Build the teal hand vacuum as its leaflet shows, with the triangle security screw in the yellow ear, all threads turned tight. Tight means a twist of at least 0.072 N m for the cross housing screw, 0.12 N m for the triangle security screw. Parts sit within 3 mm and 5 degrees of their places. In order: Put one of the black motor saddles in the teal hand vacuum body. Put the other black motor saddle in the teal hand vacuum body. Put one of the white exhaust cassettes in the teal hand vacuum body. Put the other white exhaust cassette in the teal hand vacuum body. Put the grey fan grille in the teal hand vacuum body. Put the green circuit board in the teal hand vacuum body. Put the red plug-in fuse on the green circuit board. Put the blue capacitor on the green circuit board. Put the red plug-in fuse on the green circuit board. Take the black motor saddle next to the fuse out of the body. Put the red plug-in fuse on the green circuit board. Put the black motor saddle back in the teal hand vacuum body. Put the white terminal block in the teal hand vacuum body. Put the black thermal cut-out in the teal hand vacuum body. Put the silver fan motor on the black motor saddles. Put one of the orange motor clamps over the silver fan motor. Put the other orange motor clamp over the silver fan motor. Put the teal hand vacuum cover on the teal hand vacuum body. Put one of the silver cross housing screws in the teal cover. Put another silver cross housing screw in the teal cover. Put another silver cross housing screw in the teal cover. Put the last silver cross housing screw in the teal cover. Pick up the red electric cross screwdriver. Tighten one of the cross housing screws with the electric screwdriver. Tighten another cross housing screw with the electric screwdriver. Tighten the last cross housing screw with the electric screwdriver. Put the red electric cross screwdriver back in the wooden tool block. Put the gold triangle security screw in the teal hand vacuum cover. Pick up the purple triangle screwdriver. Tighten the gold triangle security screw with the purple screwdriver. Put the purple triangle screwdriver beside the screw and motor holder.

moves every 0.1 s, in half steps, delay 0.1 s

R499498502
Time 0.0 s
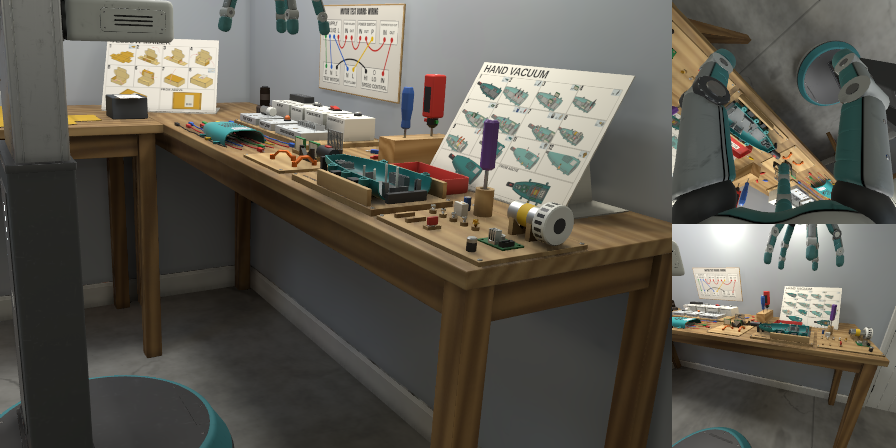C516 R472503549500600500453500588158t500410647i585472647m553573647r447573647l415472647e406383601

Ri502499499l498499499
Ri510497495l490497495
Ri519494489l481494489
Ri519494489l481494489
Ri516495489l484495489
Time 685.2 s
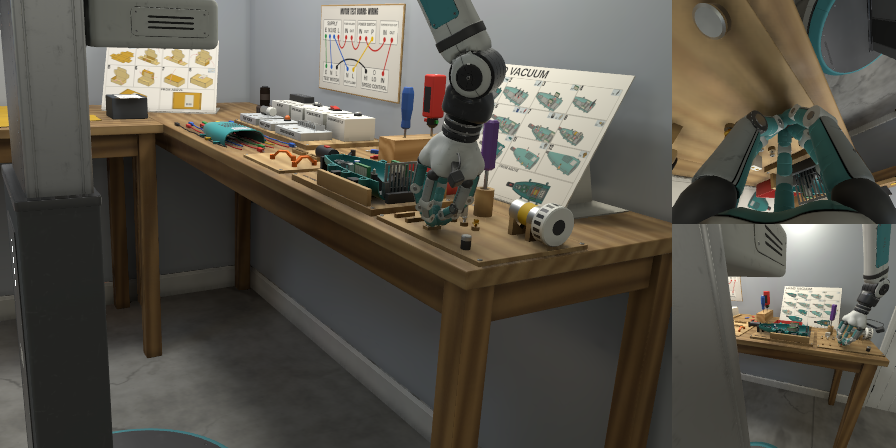C516 R544578534486596524451472583003t500495644i510494645m506510646r495510646l489495645e496434534

R491506504m472458436
Rt500534466l544518443
hold
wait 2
R490504505494500499500t500530473i459516452m474459445r523460449l541517452
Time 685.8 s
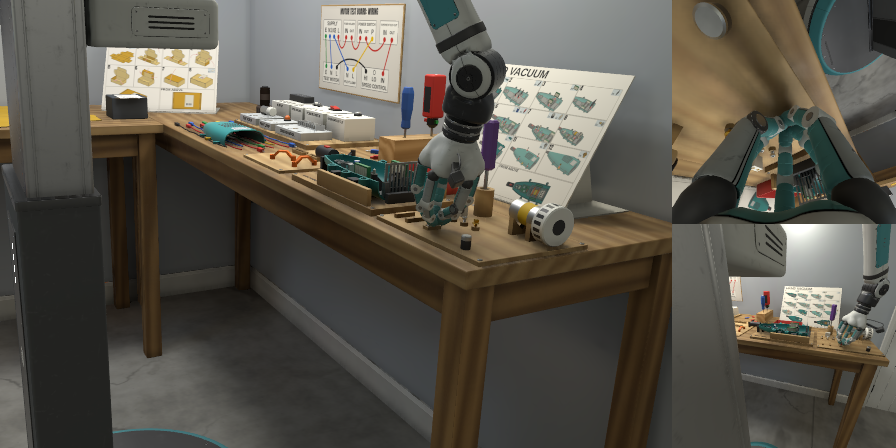C516 R544578534486596524451472583002t500496644i509495644m506510646r496510645l490496645e496434534

R490502505487500494500t500526478i463515461m477462455r520463458l537516461
R490502505485500491500t500522483i467513468m480465462r517465465l533515468
R490502505485500491500t500520485i469513472m481466466r515467469l531515472
R491502504485500491500t500518487i471512475m482468469r514469472l529514475
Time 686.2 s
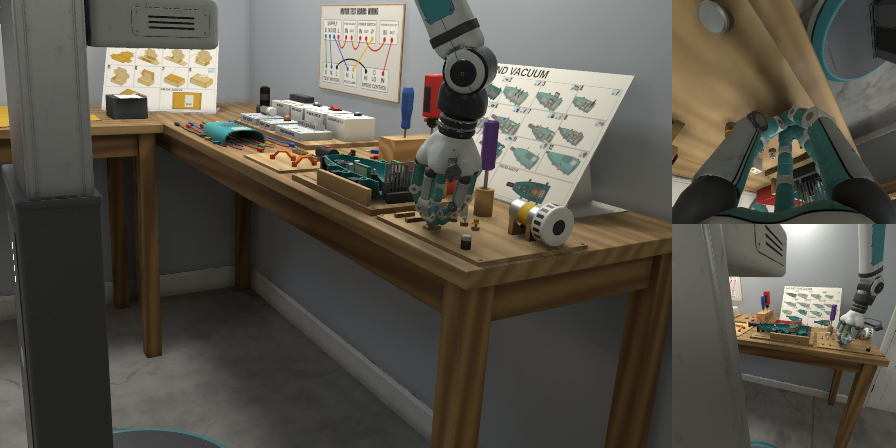C516 R544578535491598516450482585003t500495644i509494645m506510646r495510646l490495645e495430538

R492504502485500491500t500518487i472512476m483469470r513470474l528514476
R492504502482500491500t500517488i473511477m484469472r512471475l527514477
R492504502484500492500t500516489i474511478m485470473r511471476l526514478
R493504500491500495500i475511479m485470474r511472477l525514479
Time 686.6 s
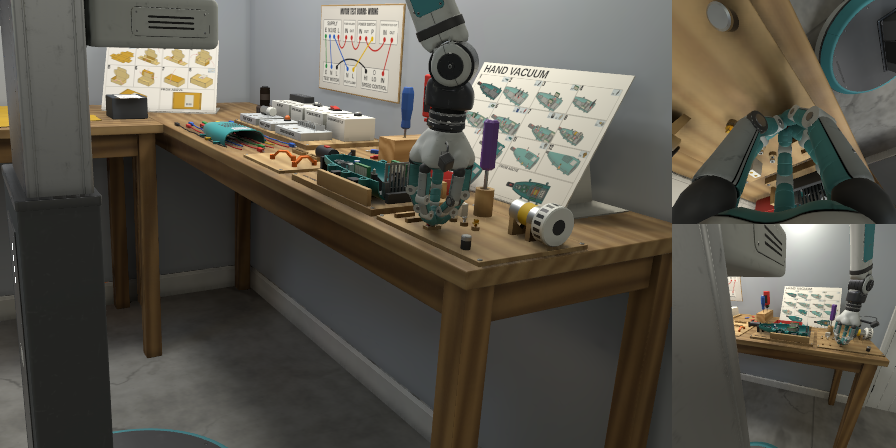C516 R544577535498600503450496586003t500494645i510494645m506510646r495509646l489495646e494426542

hold
Rt500515490i475511480m486471475r510472479
Rl525514480
hold
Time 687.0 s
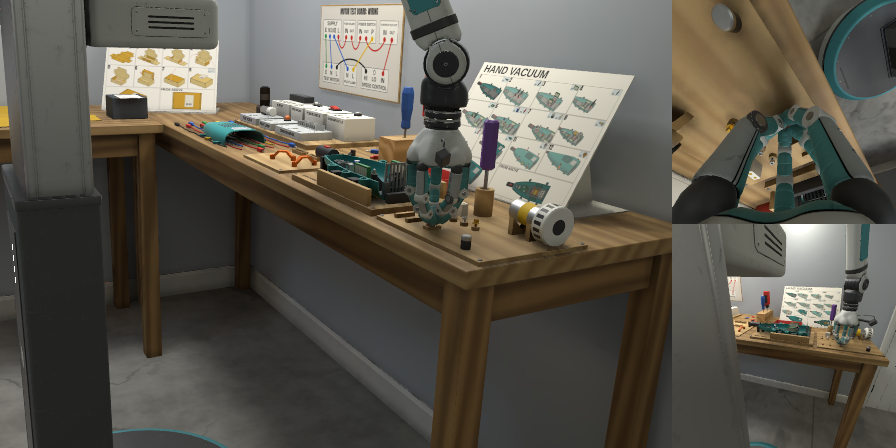C516 R544577535500600501449499586003t500494645i510494645m506510646r495509646l489495646e494426542

Ri476511480l524514480
Rt500512493i481509486m488478483r510481485l519511486
R494502499t500504498i493503496m496492495r503492496l507504496
R494500499t500499500i501500500m501500500r499500500l500499500
Rl499500500
R496500500t500499499m501500499r500500499
Ri499501499m501500499r500500499l500501499
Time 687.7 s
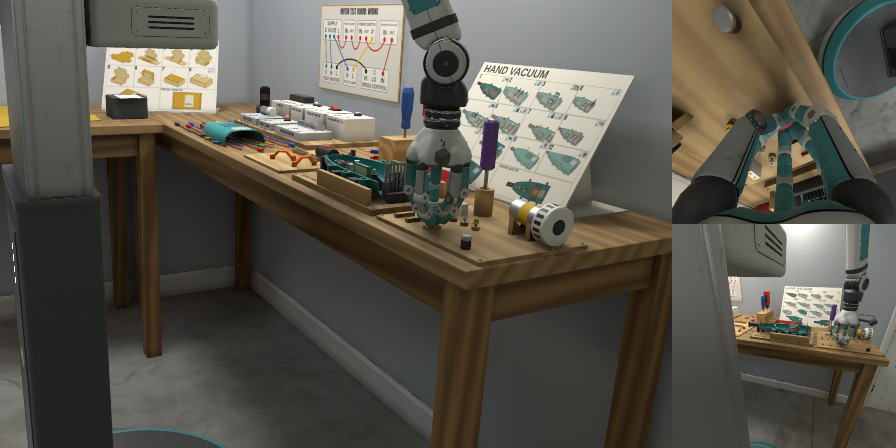C516 R543577535500600501450499586008t500492646i513492646m507512647r493511647l486493647e494426542

Rt500498500i501500499m502501499r499502499l499500499
Rt500491500i505500499m504505499r496505499l495499499
R498496499t500489501i507500500m506507500r493507500l493499500
R498494499t500490501m505505500l495500500
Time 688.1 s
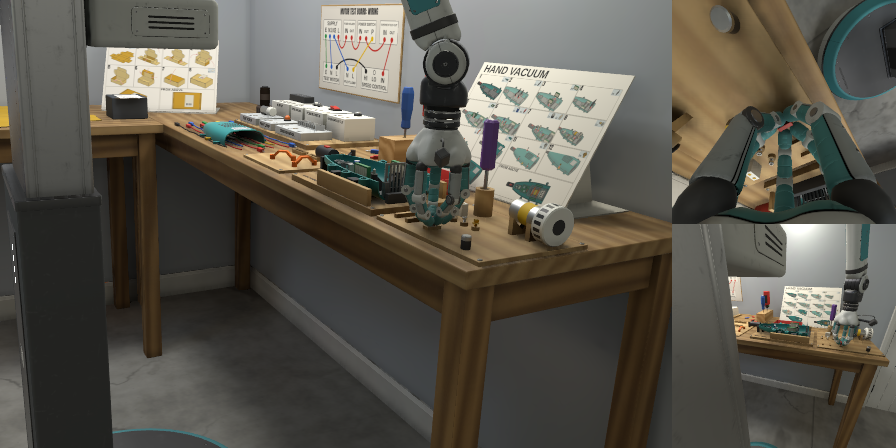C516 R543577535499600501450499586018t500485645i517492646m510515645r490515645l483493646e494426542

Ri503501501m502502501r497502501
R497496501
Rt500499501m499499501
hold
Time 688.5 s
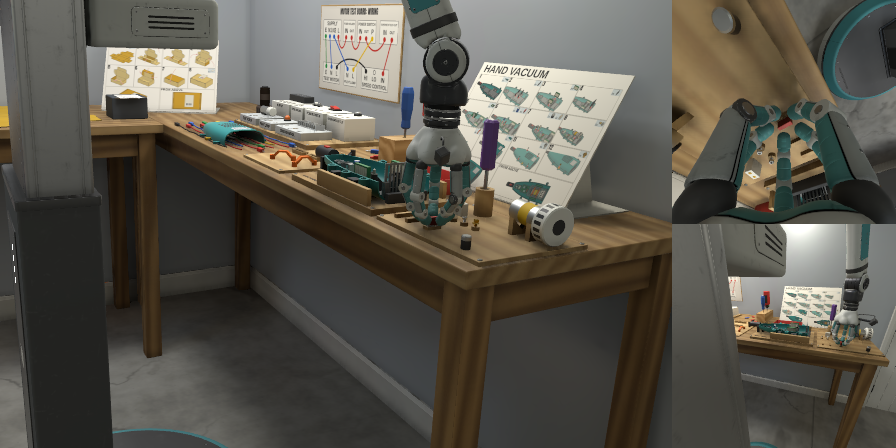C516 R543577535499600501450499586026t500479647i520493647m512517647r487517646l480493646e494425542

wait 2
R497498501498504499500
R496498500497506498500
hold
R498498499500502500500
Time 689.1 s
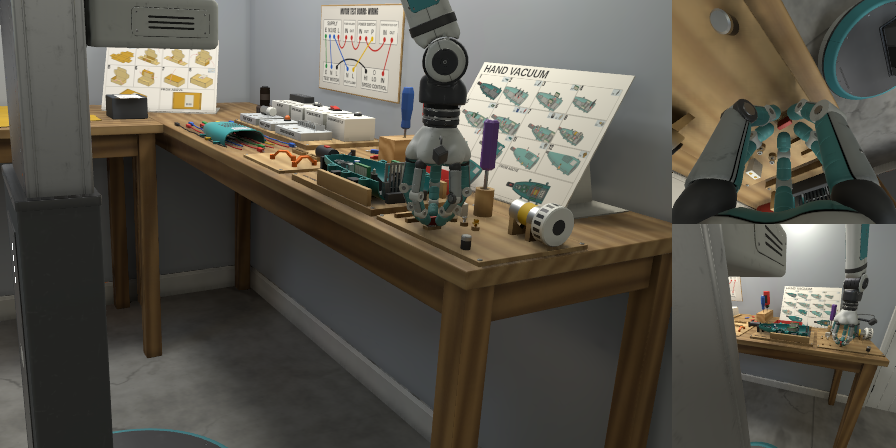C516 R543577535500600500452500588026t500479647i520493647m512517647r487517646l480493646e493425543

R498500499500502500500
hold
R497498501
hold
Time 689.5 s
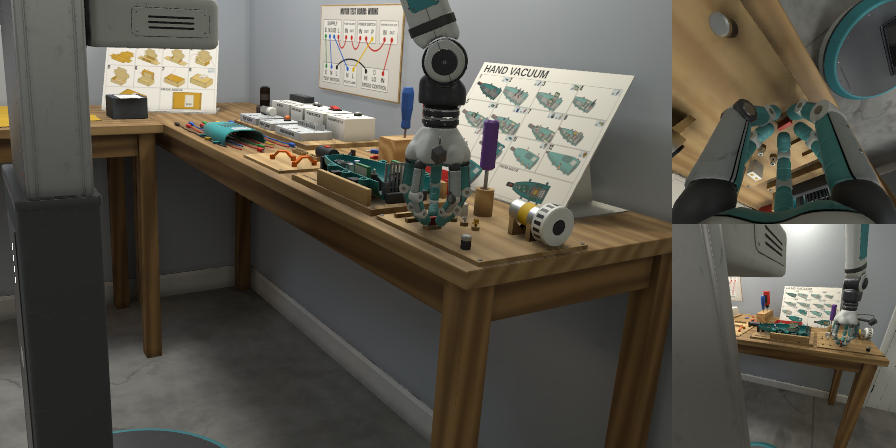C516 R543577535500600500453500588026t500479647i520493647m512517647r487517646l480493646e494425543

hold
R496498500500498500500
hold
R497496501500498500500
hold
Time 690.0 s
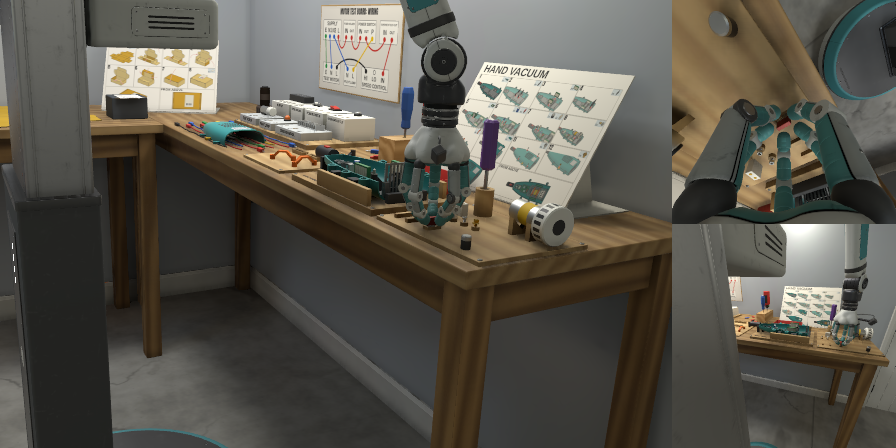C516 R543577535500600500452500588026t500479647i520493647m512517647r487517646l480493646e493425543

R498498499
hold
hold
R497498501
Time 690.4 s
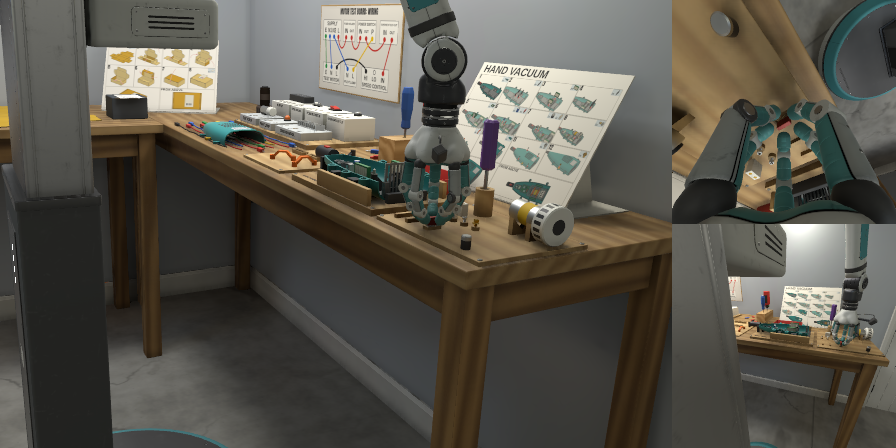C516 R543577535500600500451500587026t500479647i520493647m512517647r487517646l480493646e493425543

Rt500503499i499501500m499498499r501499500l501501500
Rt500506500i495502500m497495500r503497501l504502501
Rr503497500
Rt500505500i495502500m497496500r503496500l505501500
Rt500506500i495502500m496495500r503495500l506502500
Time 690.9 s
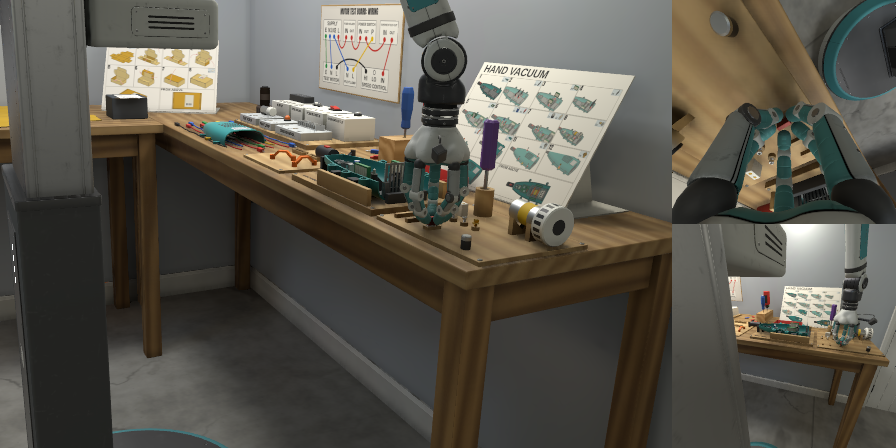C516 R543577535500600500451500587016t500485647i515495647m510513647r490514647l483495647e493425543

Rt500506500i495502500m496495500r503496500l506502500
Rt500505500i499500500m499499500r503495500l501501500
Rt500506500i500500499m500500499r500499499l501501498
Rt500504499i496501498m498496498r502497498l506502497
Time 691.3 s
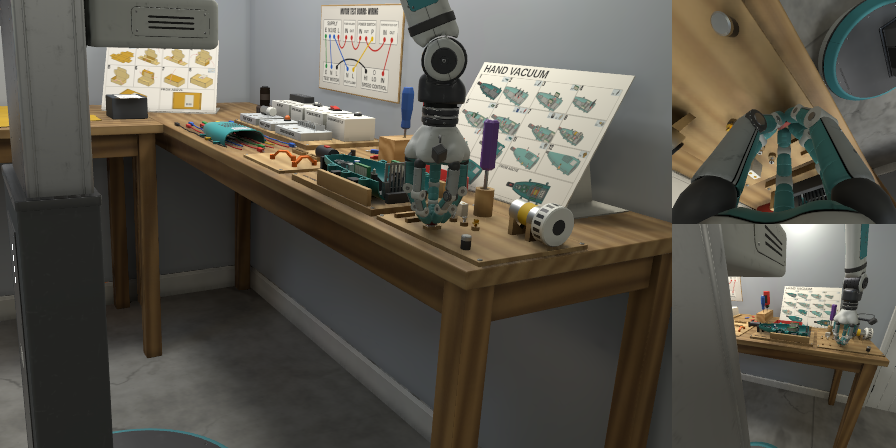C516 R543576535500600500451500587009t500491647i515495648m508512648r492512648l484494648e493425543

Rt500504497i491503496m494492496r504494496l511504495
Rt500505495i487504493m492488493r507490493l514505493
Ri488504494r507490494
Rr506490494l511506494
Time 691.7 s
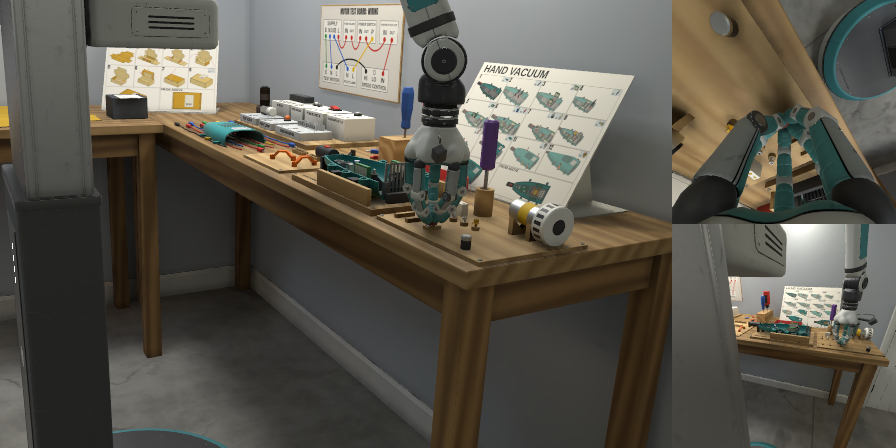C516 R543577535500600500451500587006t500493646i512496647m506510647r493511646l488494647e493425543

Rt500503498i492503496m496493496r503494497l506506496
Rl506507496
hold
Rm496492496r503493496
Rl506508496
Ri492504496
Rm497492495
Rt500504498i491504495m496491495r504492496l507509496
Rt500505498m496490494r504491495l508509495
Ri489505494m495489494l509510495
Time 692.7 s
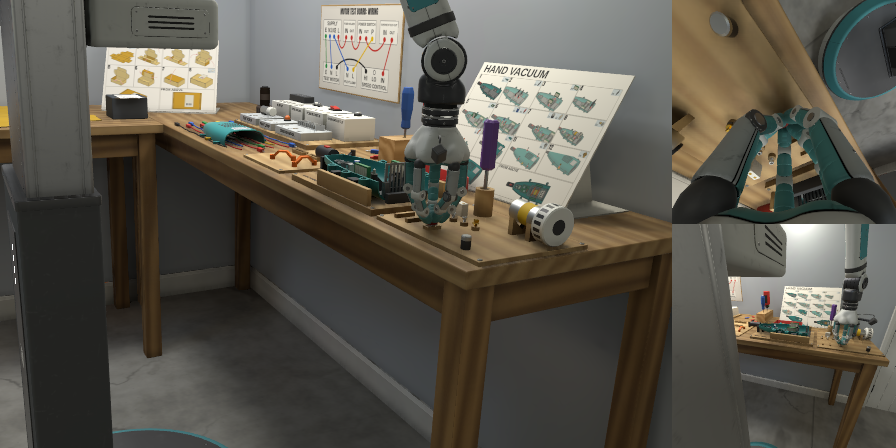C516 R543576535500600500451500587006t500493646i512496647m506510647r493511647l488494648e493425543

Rt500505497l508510494
Rt500505497
Rm495489493l508511494
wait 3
R497496501
R497494501
hold
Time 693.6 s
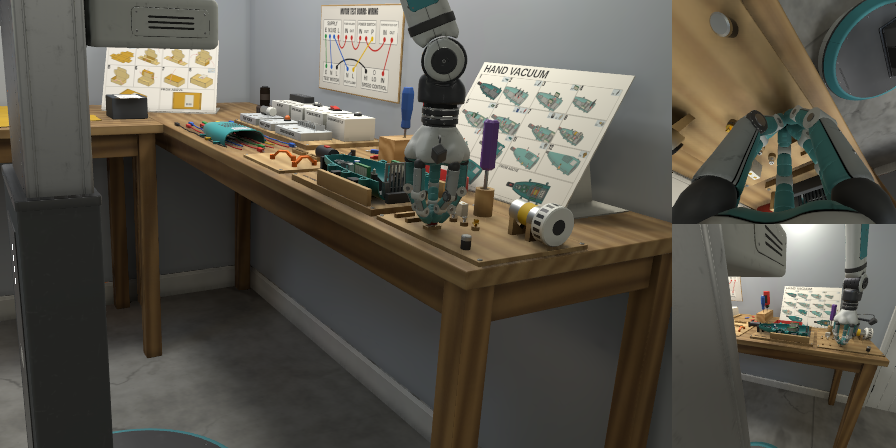C516 R543576535500600500451500587006t500493646i512496647m506510647r493511647l487494648e493424543

R497496501t500505497i490504494m496488493
hold
hold
hold
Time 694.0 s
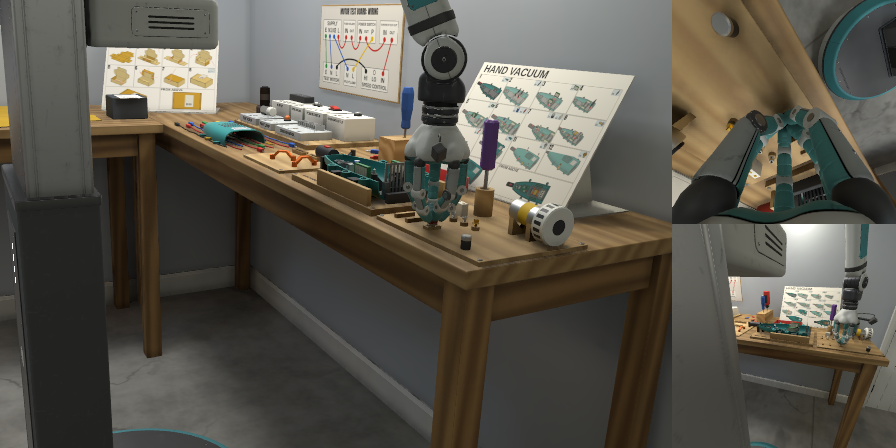C516 R543576535500600500451500587006t500493646i512496647m506510647r493511647l487494648e493424543

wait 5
Rt500506497i490505494m497488493r503491496
hold
hold
hold
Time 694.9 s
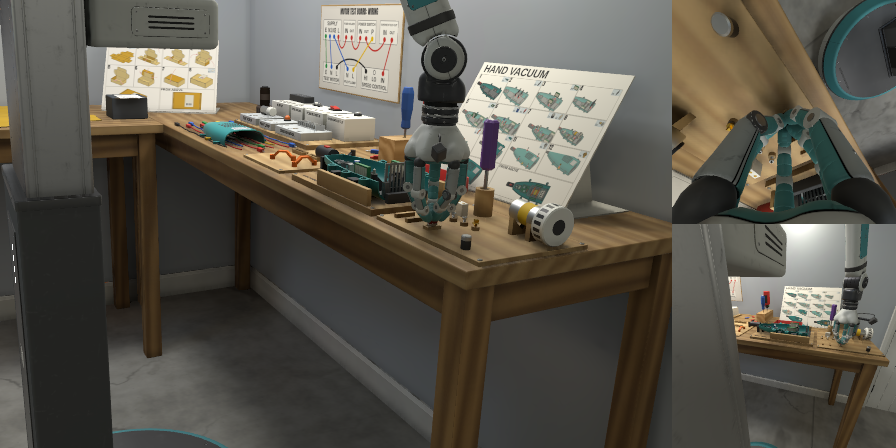C516 R543576535500600500451500587006t500493646i512497647m506510647r493511647l487495647e493424543

hold
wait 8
R498500499
R498502499
R497502501
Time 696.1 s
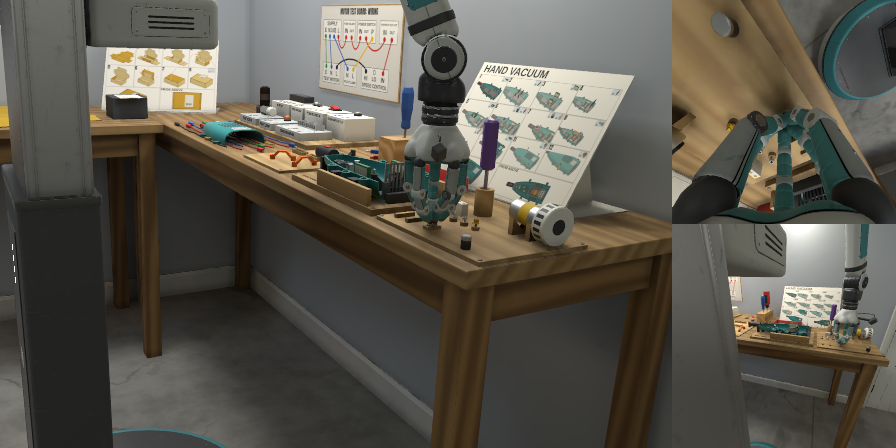C516 R543576535500600500451500587006t500493646i512497647m506510647r493511647l487495648e493425543

hold
R497500501
hold
hold
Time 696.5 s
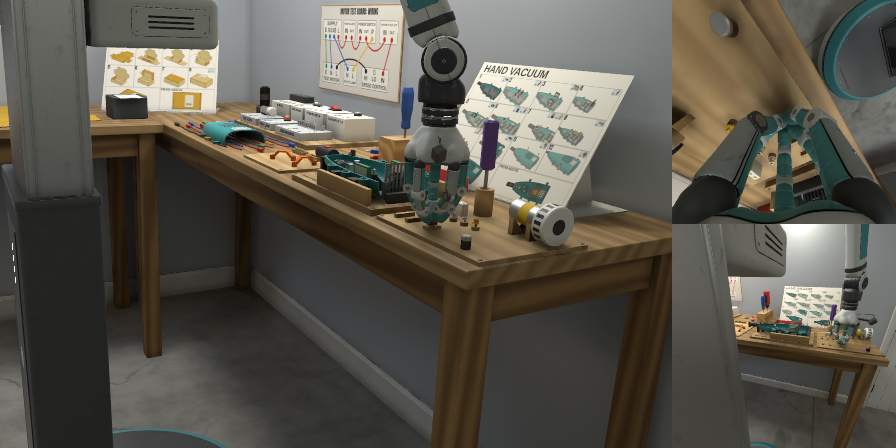C516 R543577535500600500451500587006t500493646i512497647m506510647r493511647l487495647e493425543

Rt500505497i492503496m497491495r502493496l507506496
Rt500502499i497501499m499497499r501497499l502503499
Rt500499500i501500500m500501500r500501500l499500500
hold
Rt500499500m501500500r499501500l499500500
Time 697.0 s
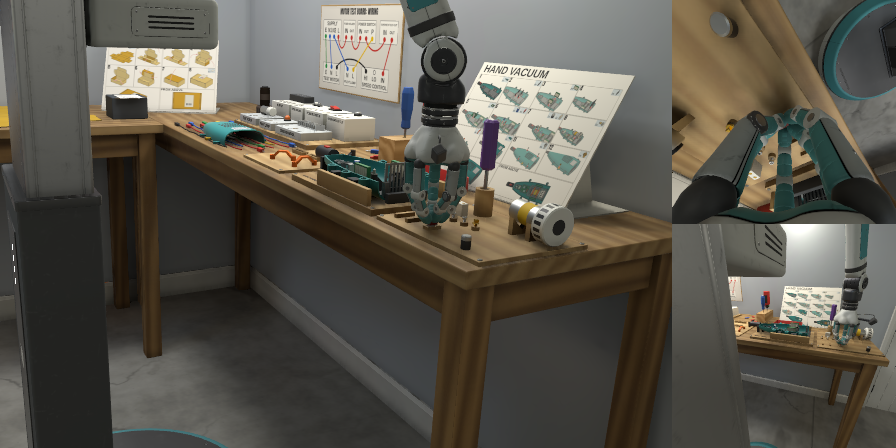C516 R543576535500600500451500587008t500492646i513496648m507512648r492513648l487494648e493425543

Rt500499500i501500500m501500500l499500500
Rt500497500i503499500m502502500r498502500l497500500
Rt500492500i505498499m505505499r495505499l493500499
Rt500489500i506497499m506507498r495506499l491500498
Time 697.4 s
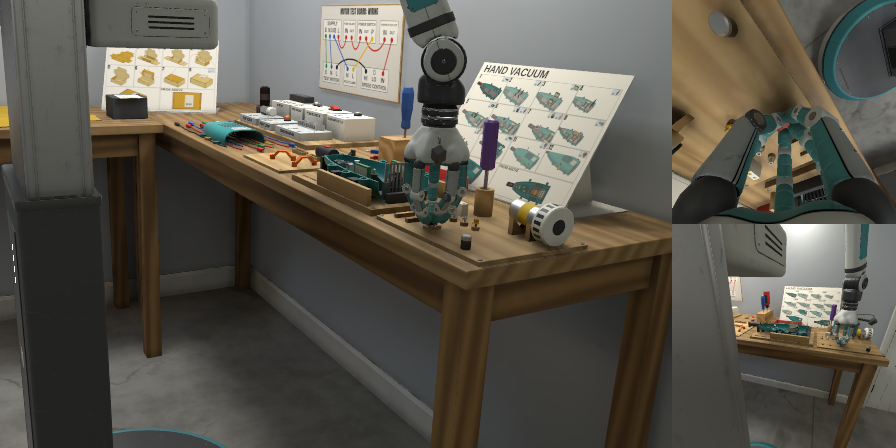C516 R543577535500600500451500587012t500490646i515496647m508513648r491514648l485493648e493425543

Rm504504499r496504499l494500498
Ri502499500m502502500r499501500l498500500
Rr500499500l501500500
hold
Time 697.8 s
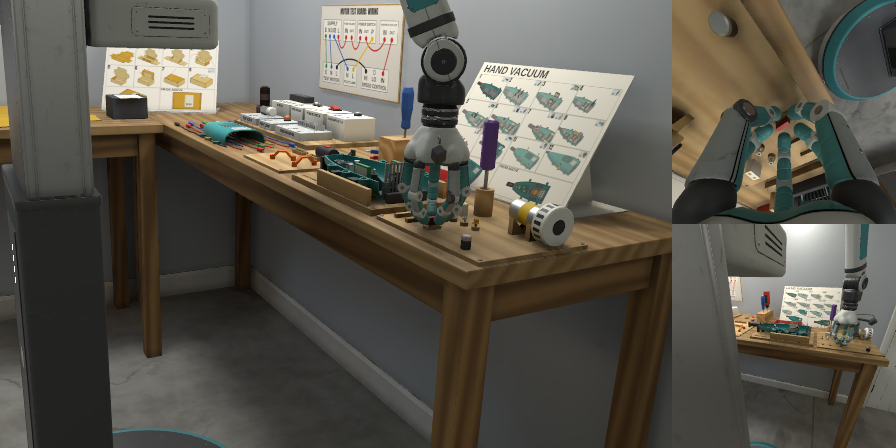C516 R543577535500600500451500587026t500480646i520494647m512517646r487517646l479493646e493425543

Rm500499500l502500500
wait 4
R498500499
hold
hold
hold
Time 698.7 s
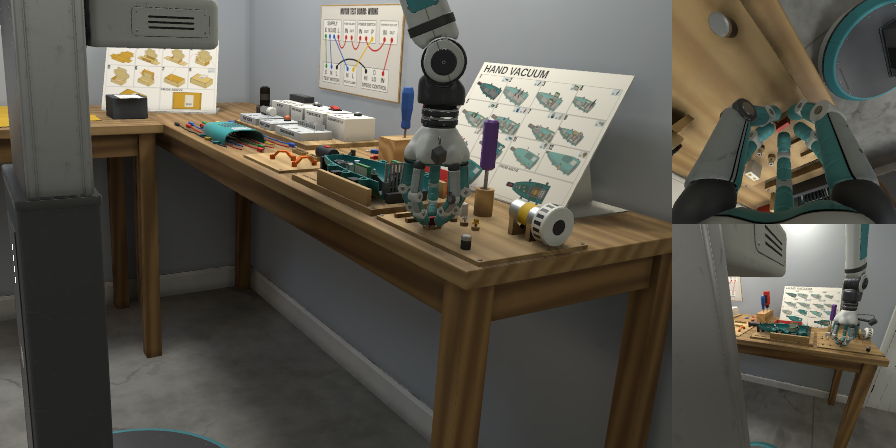C516 R543577535500600500451500587025t500480646i520494647m512517646r488517646l480493646e493425543

R499498502501492498500
R501498503501486498500
hold
hold
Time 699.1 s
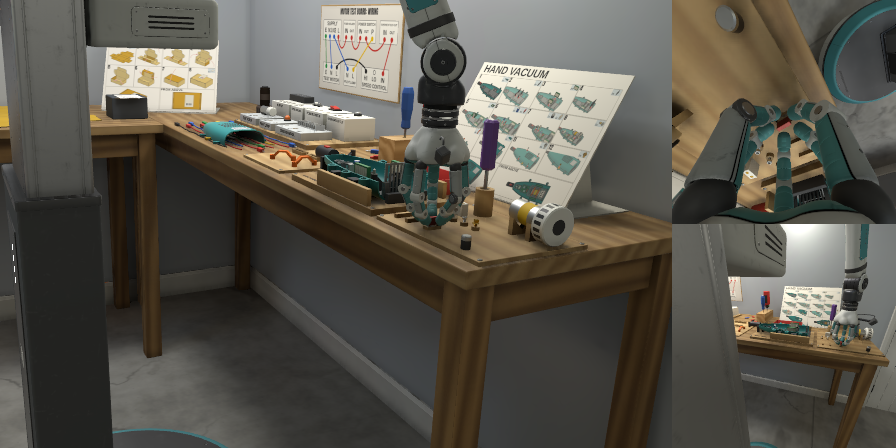C516 R543577535501600500446500584025t500480646i520494647m512517646r488517646l480493646e493425543

hold
Rt500502500i497501500m498498500r502497500l503501500
Rt500504500i495501500m497496500r503496500l504502500
Ri495502500l504502500
Rt500504501i495502500m497496500r503496500l505502500
Rt500504501i495502500m497496500r503496500l505502500
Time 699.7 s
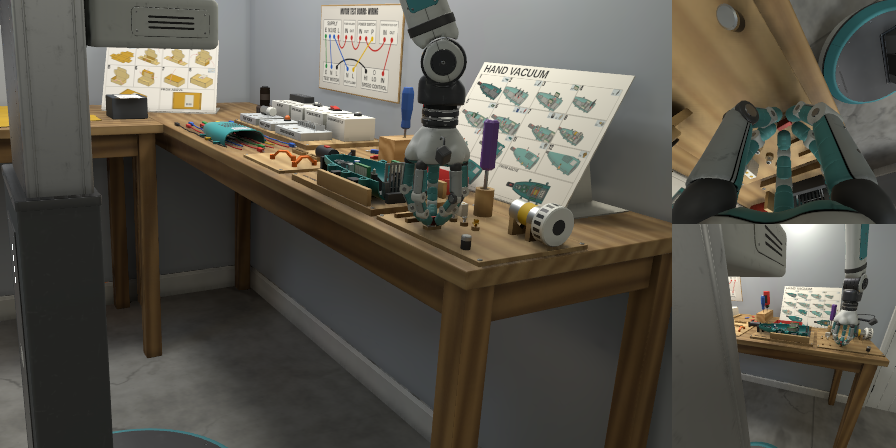C516 R543577535501600500446500584018t500484646i516495647m510514647r490514647l484495647e493425543

Rt500504500i497501500m497496500r503496500l501500500
Rt500506499i500500499m500500499r500499499l500500499
Rt500506500r500500499
Rt500505500m501501499
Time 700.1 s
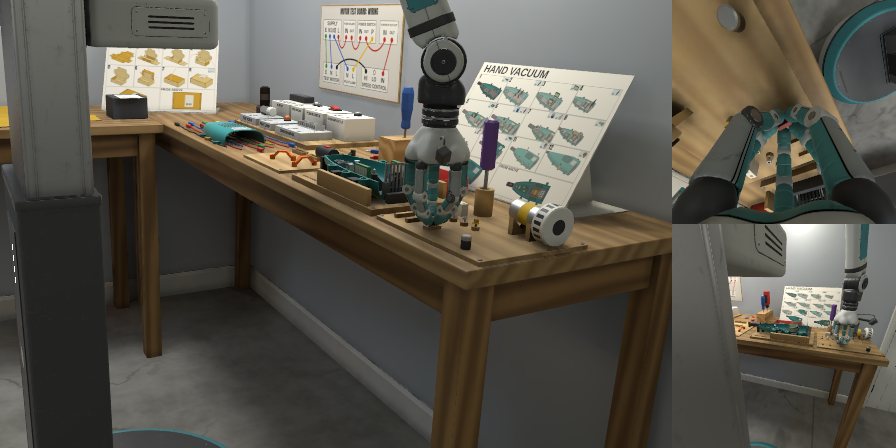C516 R543577535501600500446500584011t500489646i515495647m508512647r491512647l484494647e493425543

Rt500505500
Rt500501499i497501499m499498499r501498499l502501499
Rt500504497i493503497m496494497r504494497l507503497
Ri491503496m495493496r505492496l508503496
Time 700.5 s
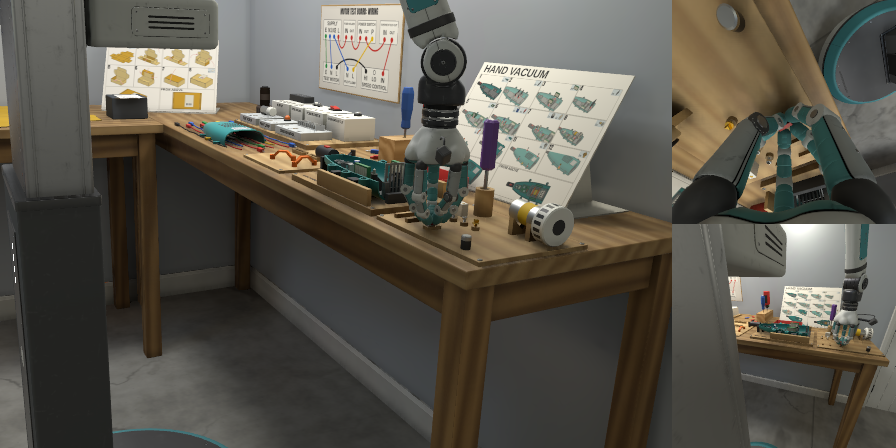C516 R543577535501600500446500584010t500493647i515495647m509513646r491513647l484495647e493425543

Rt500504497r504493496
Rm497494497
hold
Rr503495497
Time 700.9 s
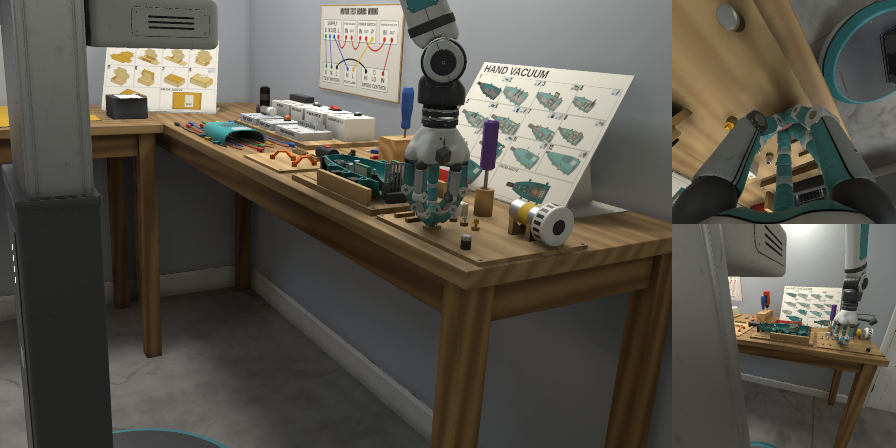C516 R543577535501600500446500584007t500493646i514495646m508512646r492511646l486495646e493425543

Ri493503496
hold
hold
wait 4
R497478501
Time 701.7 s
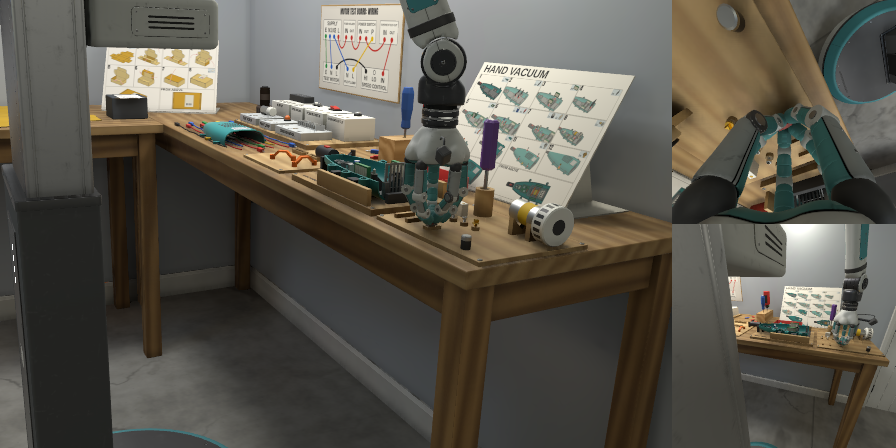C516 R543577535501600500446500584007t500493646i514495646m508512646r493511646l486495646e493425543

R496458507
R489448526502500501500
R481446547
R473448566503502502500
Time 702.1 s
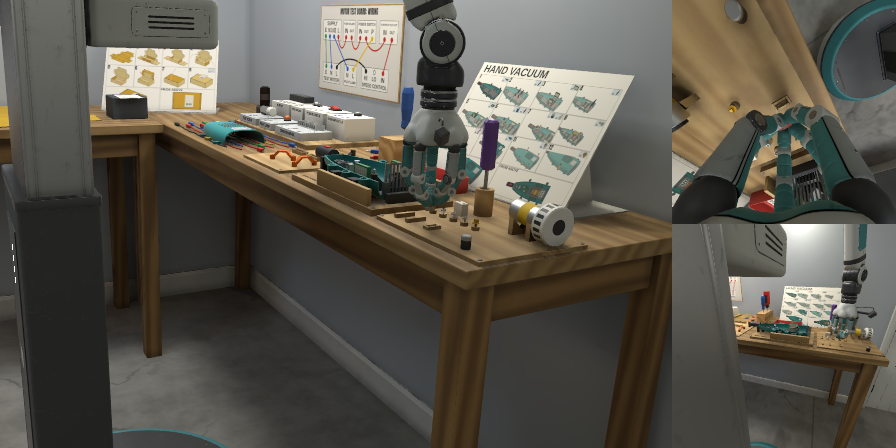C516 R541567540500600501446499584007t500493646i514495646m508512646r492511646l486495646e489417546

R468452579505502503500
R465456584505502503500t500503499i492503496m498494497r502494497
R465460587505502503500
R464464588507502504500
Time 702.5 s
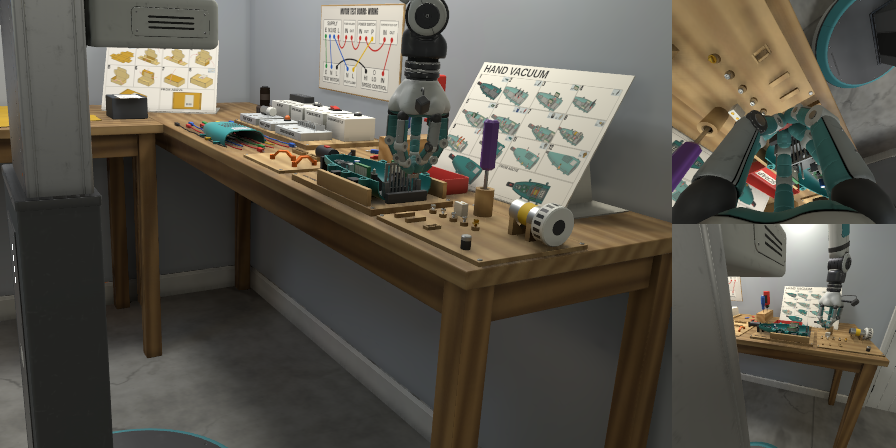C516 R534557558499600504448496585007t500493646i514495647m508511646r492511646l486494646e482407556

R464468588507502504500
R464474588507502504500
R463478590507502504500
R462484592507504504500
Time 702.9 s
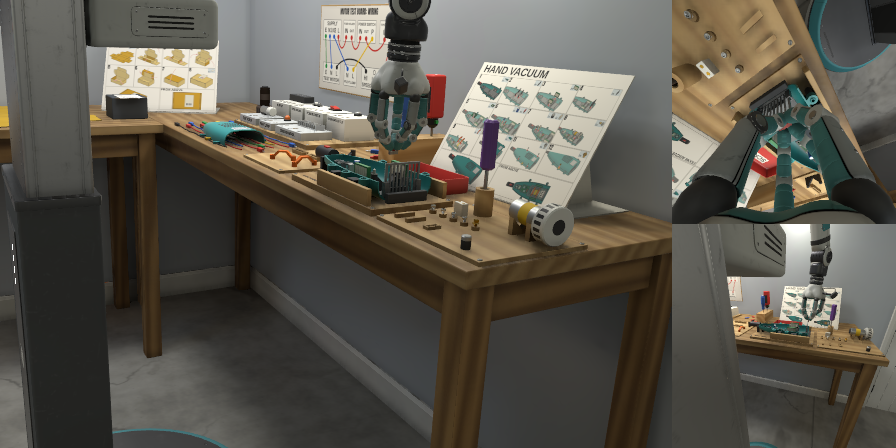C516 R527552578496600508449491586007t500493646i514495647m508511646r492511646l486494646e476402565

R462490592
R463502590506502501500
R467512588508502502500
R470528575507502504500
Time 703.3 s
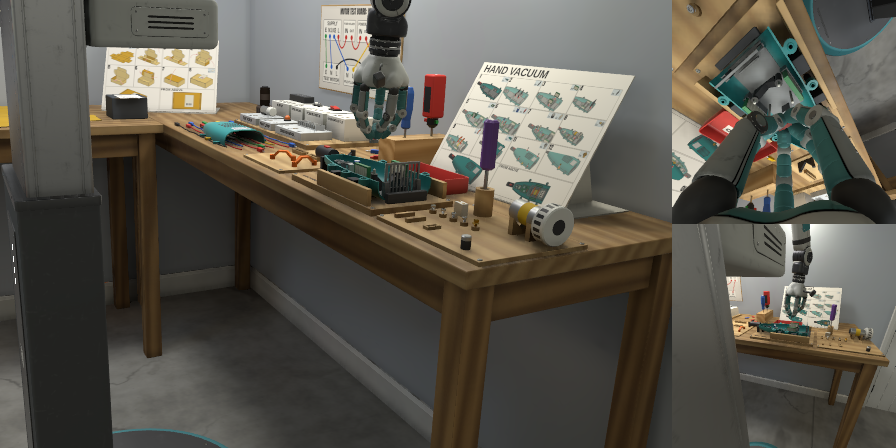C516 R519552599494599512451487586007t500493646i514495647m508511646r492511646l486494646e473402574

R475542560505502503500
R483548539
R489548521503500502500
R495540509
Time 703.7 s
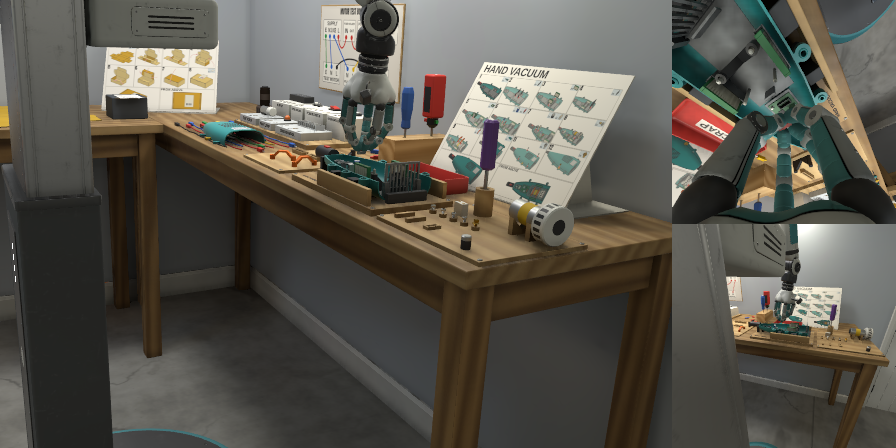C516 R515562609492599514452484586007t500493646i514495647m508511646r492511646l486494646e478409582

R499530502503502499500
R498516499
hold
hold
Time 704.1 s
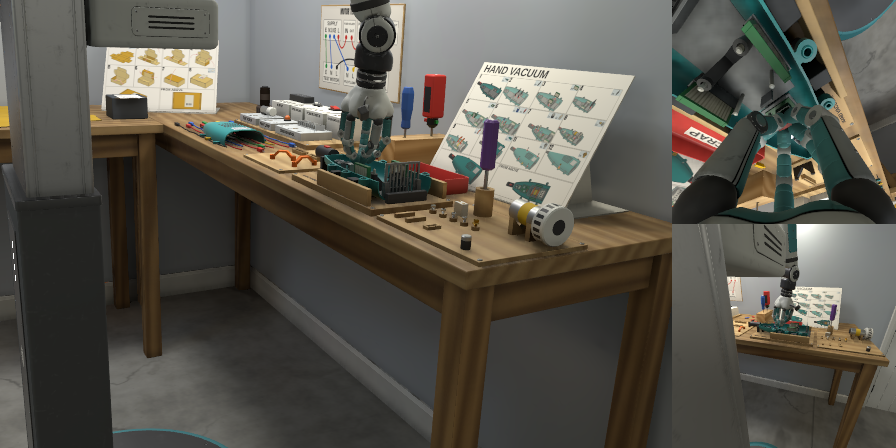C516 R515567610493599515453483587007t500493646i514495647m508511646r492511646l486494646e480412583

hold
Ri491503495m499494497r502494497
R500498496
hold
hold
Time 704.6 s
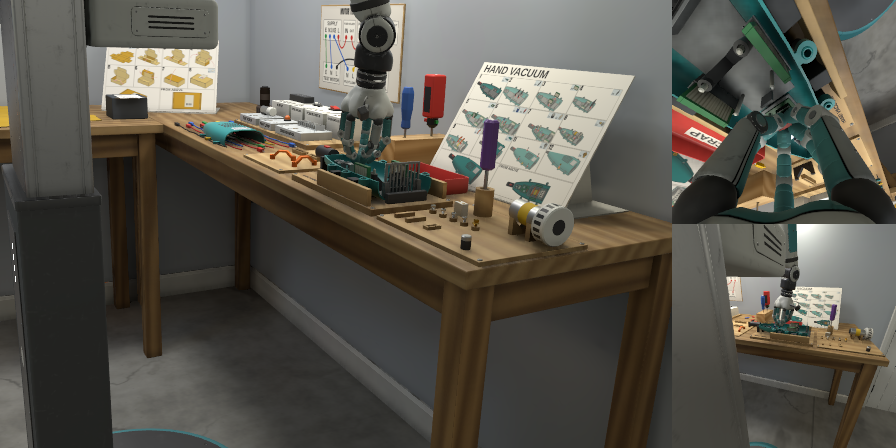C516 R515567609493599515453483587007t500493646i514495646m508511646r492511646l486494646e480412583

hold
R499502497500498500500
R498508496
R498508496
R499506497
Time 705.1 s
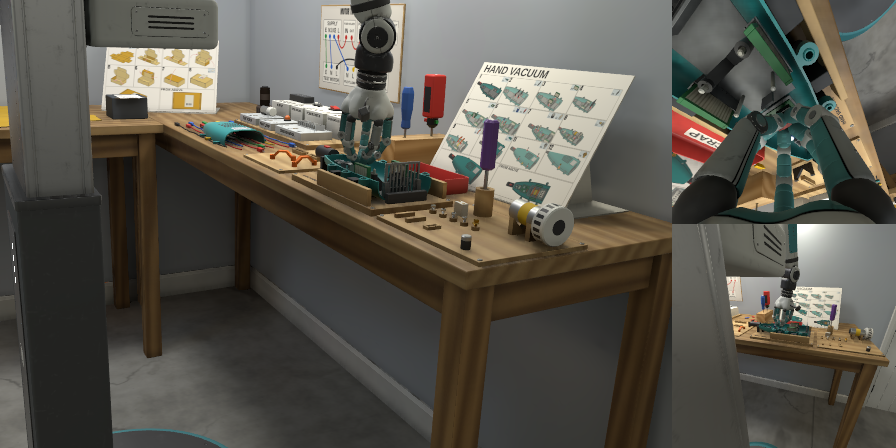C516 R515568609492599515452483586007t500493646i514495646m508511646r492511646l486494646e481413583

R499506497
R499506497
R498504499
R498502499
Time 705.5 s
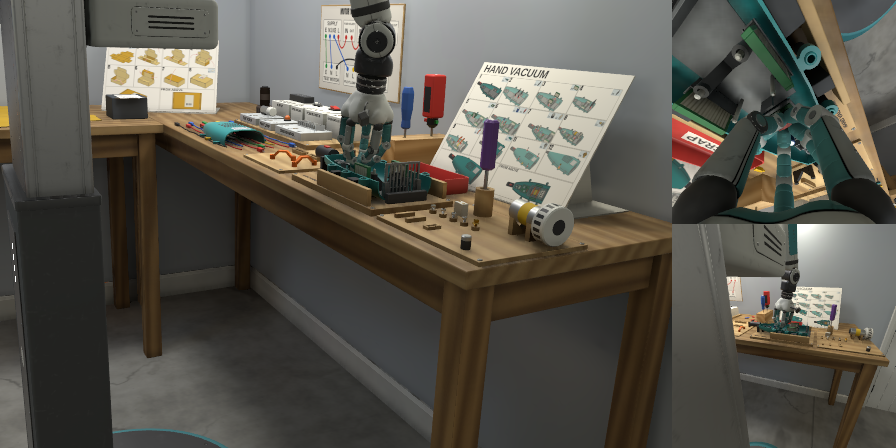C516 R515569609492599515452483586007t500493646i514495646m508511646r492511646l486494646e482414583

R498502499
hold
R499500497
R499502497
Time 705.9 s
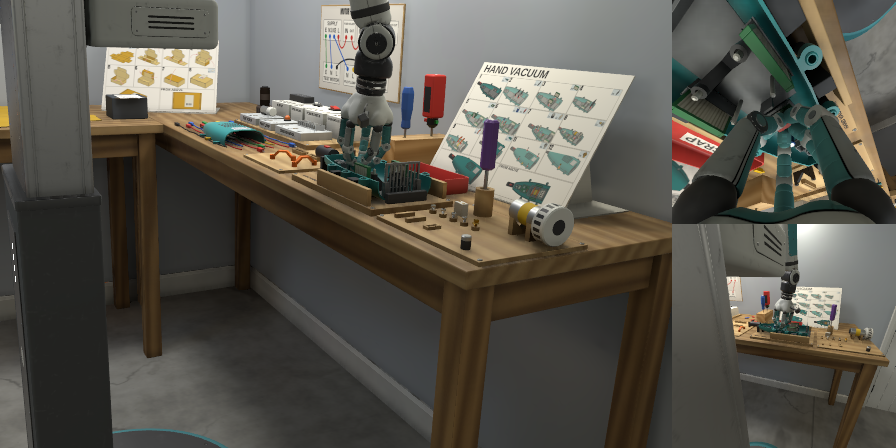C516 R515570609492599515452483586007t500493646i513494646m508511645r493511646l486494646e482414583

Rm500495498r500493497l507504496
hold
hold
Rt500513491i478508484m491484489r509482487l520509486
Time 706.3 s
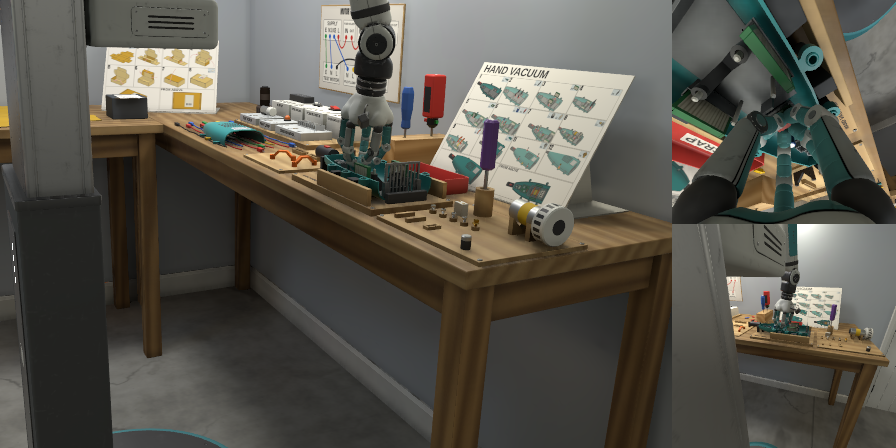C516 R515570609492599515452483586007t500493646i513494646m508511645r492511646l486494646e482415583

R497502498t500527478i463513464m480470470r520468467l536514466
Rt500537462i454516439m473461446r527460443l546518442
R498502499t500534466i456516445m476463450r526461447l542517448
R498504499t500529474i461514458m480466461r522463457l537515460
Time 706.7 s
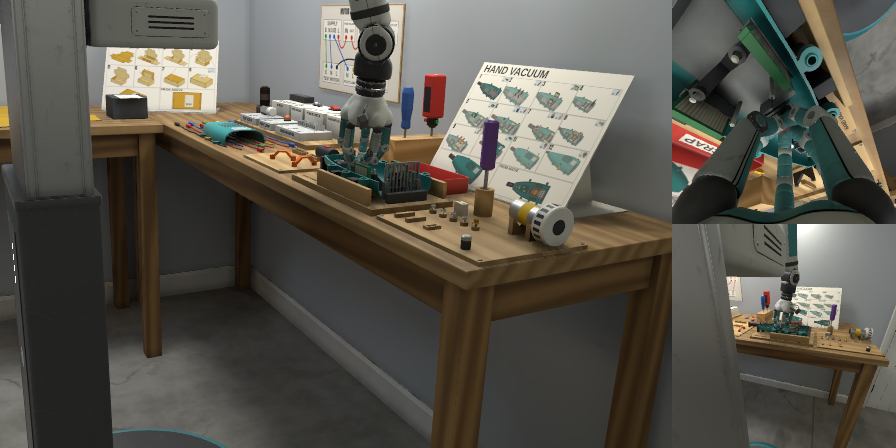C516 R514571609492599515452483586002t500495644i509498643m504510644r494510644l491495643e482415583

Rt500525479i466510467m484469469r519466465l533513467
R498504499t500527477i464510463m483468466r520465462l535514464
R498506499t500530473i460511456m480465459r522462455l538515457
Rt500533468i458512449m478463453r524461448l540516451
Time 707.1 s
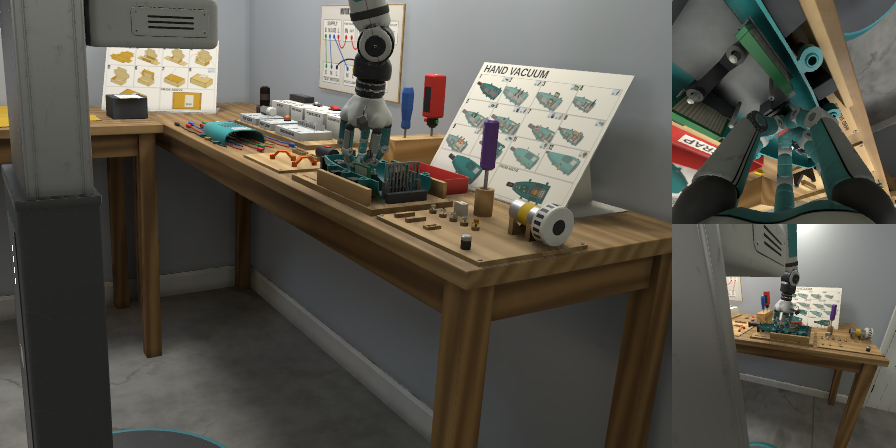C516 R514571609493599515452483586002t500495644i509498643m504510644r494510644l491495643e483415584

R498506499t500534466i457513445m478462449r524460444l541517447
Rm478462450
Rr524460445
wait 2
R498504499t499531472i459510452m481464459r522462453l538515455
R499502497t499526478i463509461m485468468r519465463l534514465
R499500497t499522483i467507469m489472476r515468471l530512473
